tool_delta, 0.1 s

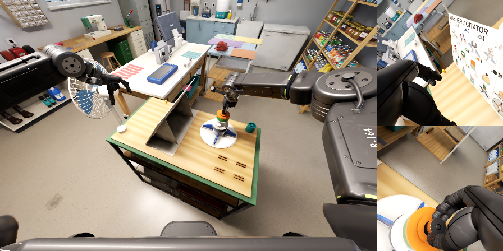R 194 457 511, -9 98 -17, 47 19 86, 19, tips 12 23 104, 20 54 104, 6 56 105, -8 34 52, -17 33 47. L -282 317 440, 1 100 1, -42 1 -91, 80, tips 12 7 104, 20 -86 105, 6 -85 105, -8 -34 55, -18 -33 50. Base. Head 0 49. Camera 669, 0 75 66, 100 0 0

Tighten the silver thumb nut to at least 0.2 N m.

R499501499499513570485t502518494i499492498m499489496r500500499l500500498 L500500500500500500501t500499500i500501500m499499501r500500500l500500500 B500500500 E500500
